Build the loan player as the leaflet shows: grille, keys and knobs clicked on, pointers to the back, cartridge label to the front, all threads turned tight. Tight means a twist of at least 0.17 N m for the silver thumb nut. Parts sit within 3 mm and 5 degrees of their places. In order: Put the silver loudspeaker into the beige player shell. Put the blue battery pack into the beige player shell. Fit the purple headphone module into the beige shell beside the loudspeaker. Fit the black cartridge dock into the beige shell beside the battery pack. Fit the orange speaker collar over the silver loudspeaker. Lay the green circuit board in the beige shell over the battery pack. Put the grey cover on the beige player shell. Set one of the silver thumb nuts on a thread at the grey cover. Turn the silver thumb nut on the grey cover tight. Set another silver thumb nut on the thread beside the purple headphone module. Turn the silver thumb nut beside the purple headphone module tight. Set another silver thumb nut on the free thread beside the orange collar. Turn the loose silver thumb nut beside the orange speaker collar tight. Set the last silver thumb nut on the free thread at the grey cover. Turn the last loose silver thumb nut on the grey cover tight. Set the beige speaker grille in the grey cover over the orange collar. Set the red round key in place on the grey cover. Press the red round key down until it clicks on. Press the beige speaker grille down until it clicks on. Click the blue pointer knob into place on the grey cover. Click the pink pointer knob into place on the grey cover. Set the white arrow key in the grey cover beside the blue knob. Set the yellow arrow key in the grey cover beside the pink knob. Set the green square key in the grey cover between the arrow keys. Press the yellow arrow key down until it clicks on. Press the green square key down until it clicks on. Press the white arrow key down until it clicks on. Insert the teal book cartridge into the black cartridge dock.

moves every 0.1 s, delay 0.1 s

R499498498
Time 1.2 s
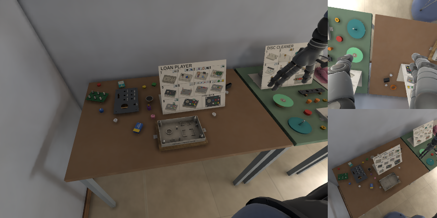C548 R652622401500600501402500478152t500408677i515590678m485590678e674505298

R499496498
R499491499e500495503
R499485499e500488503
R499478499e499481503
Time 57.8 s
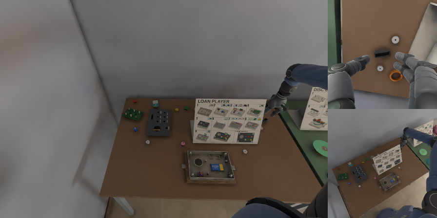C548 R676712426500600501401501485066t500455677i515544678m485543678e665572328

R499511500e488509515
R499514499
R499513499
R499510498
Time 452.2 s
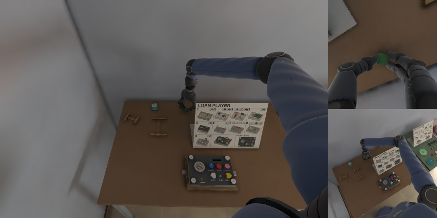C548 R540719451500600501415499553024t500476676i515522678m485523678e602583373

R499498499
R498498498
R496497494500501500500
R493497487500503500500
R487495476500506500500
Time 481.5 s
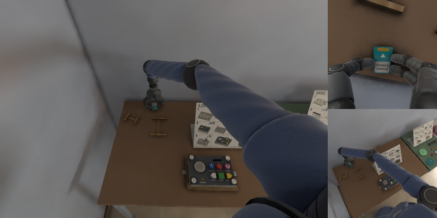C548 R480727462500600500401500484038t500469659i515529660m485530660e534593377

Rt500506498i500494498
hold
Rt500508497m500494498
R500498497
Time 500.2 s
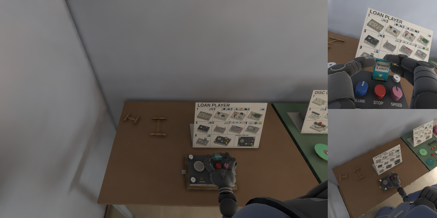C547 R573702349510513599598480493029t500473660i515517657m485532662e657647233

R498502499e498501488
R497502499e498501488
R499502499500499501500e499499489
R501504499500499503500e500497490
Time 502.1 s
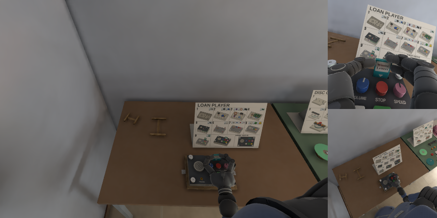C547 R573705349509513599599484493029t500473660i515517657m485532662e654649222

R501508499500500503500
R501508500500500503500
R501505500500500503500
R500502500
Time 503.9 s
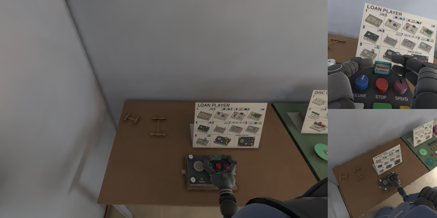C547 R574707349508514599599490493045t500465659i515530659m485535661e653648220

R499477500i500501501
R499473500t500501500
R499481500
hold
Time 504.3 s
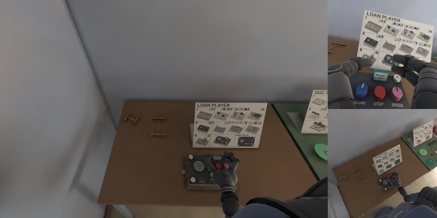C547 R574699349508514599599489493046t500465659i515533660m485534660e656645220

hold
hold
hold
R499482495e509490503
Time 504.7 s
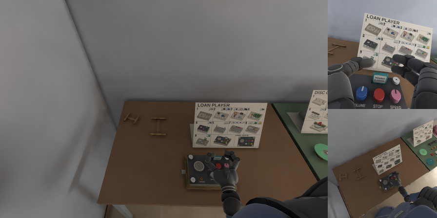C547 R574697349508514599599490493045t500466659i515533660m485534660e657645220

R498466489e513484498
R497462487e508485482
R498466489e504489477
R498478493e503492486
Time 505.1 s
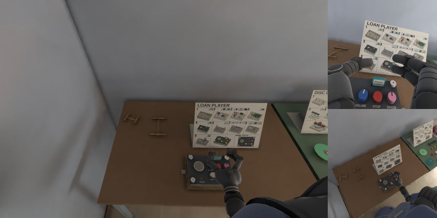C547 R574687345508514599599489494045t500466659i515533660m485533660e659641216

Re503495497
hold
hold
hold
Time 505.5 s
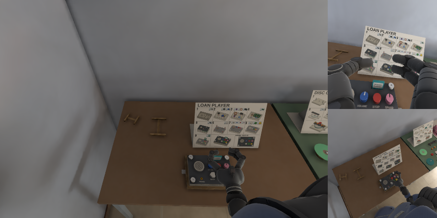C547 R574681344508514599599489494045t500466659i515533660m485533660e659639213

hold
hold
hold
hold
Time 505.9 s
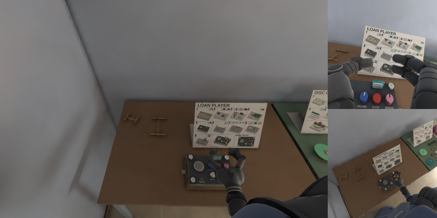C547 R574682344508514599599489494045t500466659i515533660m485533660e659640213

hold
hold
hold
hold
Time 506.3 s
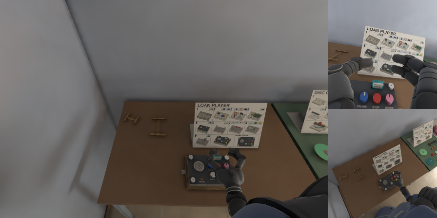C547 R574682344508514599599489494045t500466659i515533660m485533660e659640213

done
